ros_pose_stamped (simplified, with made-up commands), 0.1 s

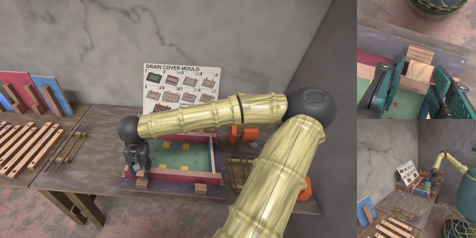R 483 -60 884, 0 -1 -100, 7 100 -1, 43. Base. Camera 117 -199 1492, 75 -1 -67, 1 -100 3
pose: {position: {x: 0.4832, y: -0.0601, z: 0.8845}, orientation: {x: -0.034, y: -0.999, z: 0.004, w: 0.002}}
gripper: {position: 0.0428}
base: {forward: 0.0000, left: 0.0000, turn_left: 0.000}

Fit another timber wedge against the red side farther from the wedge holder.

pose: {position: {x: 0.4768, y: -0.0593, z: 0.8963}, orientation: {x: -0.034, y: -0.999, z: 0.004, w: 0.002}}
base: {forward: 0.0002, left: 0.0000, turn_left: 0.000}
